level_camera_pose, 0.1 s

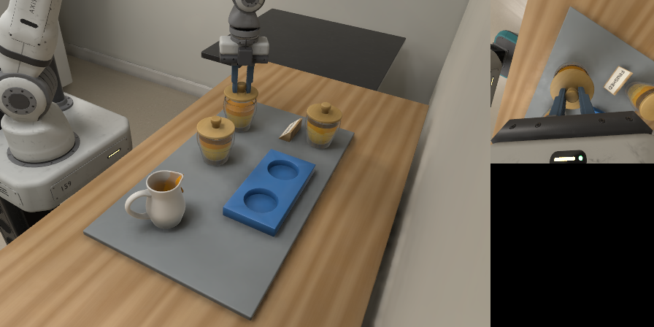R 18 461 879, 0 100 0, 100 0 9, 22. Camera 1394, 4 62 78, 100 -6 0
R504615470500600500600500509022

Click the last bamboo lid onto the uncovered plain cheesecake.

R504619471500600500600500509001
